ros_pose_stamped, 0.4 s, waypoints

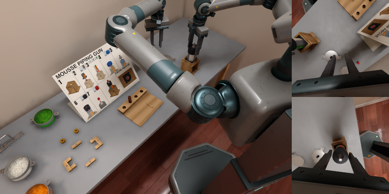R 574 6 173, 0 0 -100, -100 -9 0, 70. L 672 205 178, -1 1 -100, 8 100 0, 38. Base. Camera -221 516 888, 59 -15 -79, -29 -96 -3
right_pose: {position: {x: 0.5736, y: 0.0062, z: 0.1729}, orientation: {x: -0.738, y: 0.675, z: 0.001, w: 0.001}}
right_gripper: {position: 0.0698}
left_pose: {position: {x: 0.6720, y: 0.2055, z: 0.1781}, orientation: {x: -0.042, y: -0.999, z: -0.003, w: 0.005}}
left_gripper: {position: 0.0376}
base: {forward: 0.0000, left: 0.0000, turn_left: 0.000}

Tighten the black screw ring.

right_pose: {position: {x: 0.5734, y: 0.0065, z: 0.1723}, orientation: {x: -0.941, y: 0.338, z: 0.002, w: 0.000}}
left_pose: {position: {x: 0.6714, y: 0.2060, z: 0.1776}, orientation: {x: -0.042, y: -0.999, z: -0.001, w: 0.001}}
base: {forward: -0.0002, left: 0.0001, turn_left: 0.000}
